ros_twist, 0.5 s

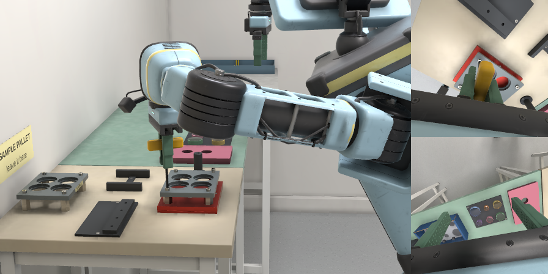R 375 -398 247, 0 0 -100, 0 100 0, 110. L 496 165 110, 0 -1 -100, 49 -87 1, 15. Base. Camera 127 1398 511, 22 -94 -26, -98 -22 -2

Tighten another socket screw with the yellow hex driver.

right_twist: {linear: {x: 0.000, y: 0.000, z: 0.000}, angular: {x: 0.00, y: 0.00, z: 0.00}}
right_gripper: {position: 0.110}
left_twist: {linear: {x: 0.000, y: 0.000, z: 0.000}, angular: {x: 0.00, y: -0.01, z: -1.14}}
left_gripper: {position: 0.000}
cmd_vel: {linear: {x: 0.000, y: 0.000}, angular: {z: 0.000}}
